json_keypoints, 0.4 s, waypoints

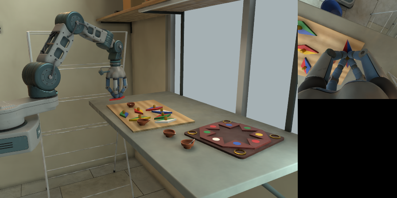R 579 288 78, 1 0 -100, 40 92 0, 9, tips 0 -14 157, 14 0 158, 0 15 158, -14 0 157. Base. Camera 213 -996 368, 39 89 -23, 91 -40 -2
{"arm": {"points": [578.6, 288.4, 198.3, 573.6, 274.8, 78.2, 585.3, 301.7, 78.3], "thumb": [0.0, -13.9, 157.3], "index": [14.2, 0.0, 157.6], "middle": [0.0, 14.5, 157.6], "ring": [-14.3, 0.0, 157.3]}, "base": [0.0, 0.0, 0.000]}

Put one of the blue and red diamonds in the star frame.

{"arm": {"points": [549.9, 236.4, 242.1, 553.2, 226.7, 122.2, 546.8, 245.6, 122.1], "thumb": [0.0, -9.3, 155.1], "index": [6.1, 0.0, 153.6], "middle": [0.0, 6.5, 153.5], "ring": [-6.8, 0.0, 153.4]}}
